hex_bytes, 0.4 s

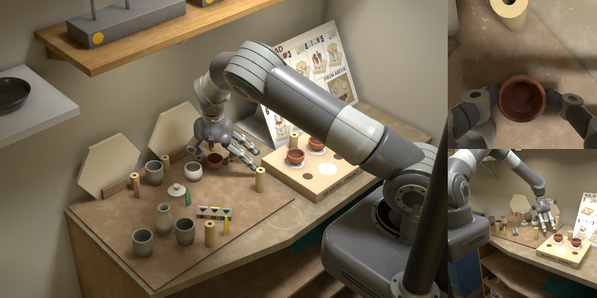R -20 1120 1427, 2 98 19, 100 0 -10, 47, tips 0 -37 176, 30 120 161, 0 33 178, -30 120 161. Base. Camera 1163, 0 60 80, 100 -1 0

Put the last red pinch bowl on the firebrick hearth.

85080365D800800800CA580081B7FF8007928488007F5808800787849800800800
